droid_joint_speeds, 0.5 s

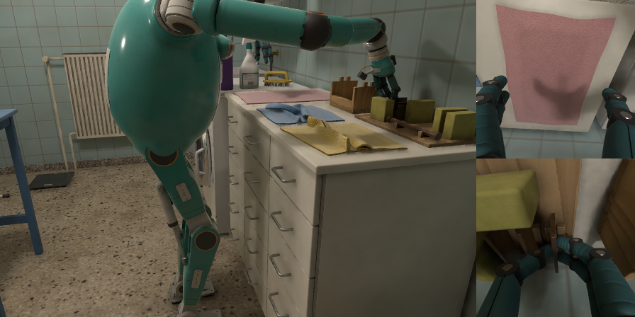R joints 76 43 -58 62 63 -72 -54, 675 -239 925, 40 -2 -92, 4 100 -1, 1, tips 0 -10 145, 12 8 146, -12 8 146. L joints 72 80 -50 122 92 -93 -31, 400 272 1030, 14 0 -99, 0 100 0, 126, tips 0 75 145, 12 -74 147, -12 -74 147. Torso joints 487. Base. Camera -105 -1234 1133, 23 91 -34, 97 -25 -1

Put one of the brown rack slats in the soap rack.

[0.11, 0.07, 0.06, 0.13, 0.05, -0.19, 0.05, 1.00, 0.000, 0.000, 0.000, 0.000, 0.000, 0.000, 0.000, 0.000, 0.000, 0.00, 0.00, 0.00, 0.00, 0.00, 0.00, 0.00, 0.00, 0.000, 0.000, 0.000, 0.000, 0.000, 0.000, 0.000, 0.000, 0.000, 0.000, 0.000, 0.000, 0.000]
